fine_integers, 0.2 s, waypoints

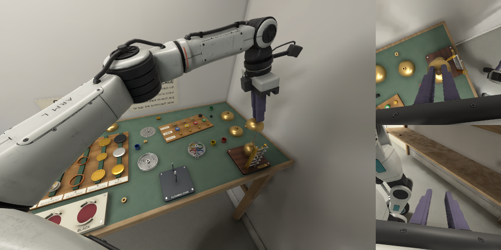R 244 -160 702, 13 88 -46, 99 -14 0, 30. L 601 -64 1082, 13 -30 -94, -91 -42 1, 15. Base. Camera 150 32 1361, 72 28 -64, 36 -93 0
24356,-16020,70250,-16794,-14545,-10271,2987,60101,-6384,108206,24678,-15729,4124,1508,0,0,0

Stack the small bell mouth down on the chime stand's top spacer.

24357,-16079,70221,-16785,-14534,-10277,2988,60918,-8247,106620,24738,-15770,4255,0,1,-3,0
